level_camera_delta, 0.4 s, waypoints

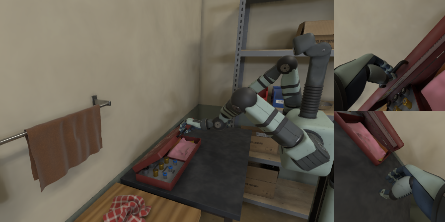R 356 475 1161, 0 100 0, -91 0 41, 30, tips 13 18 104, 18 61 105, 3 61 105, -10 61 102. L 84 427 977, -58 78 26, 70 63 -33, 0, tips 13 -32 105, 17 -44 105, 3 -45 104, -11 -46 101. Base. Camera 616, -1 30 95, 100 2 0

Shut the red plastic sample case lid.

R501500500500500500500t500500500i500500500m500500500r500500500 L532541487500500500499t502486495i500507497m500501499r501503499 B500500500
